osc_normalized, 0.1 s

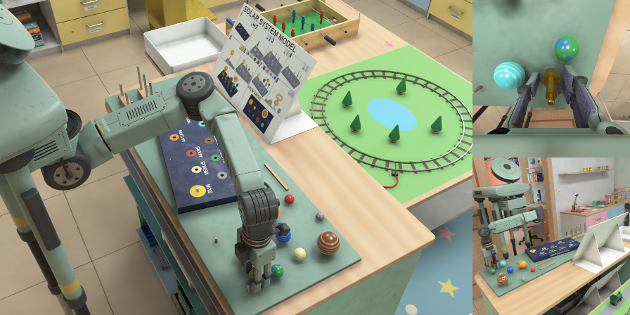R 439 -455 33, 0 0 -100, -17 -98 0, 42. Base. Camera -17 -914 1029, 48 55 -69, 75 -66 0

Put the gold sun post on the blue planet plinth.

[-0.001, -0.002, 0.003, -0.007, -0.010, 0.000, 0.97, 0.000, 0.000, 0.000]
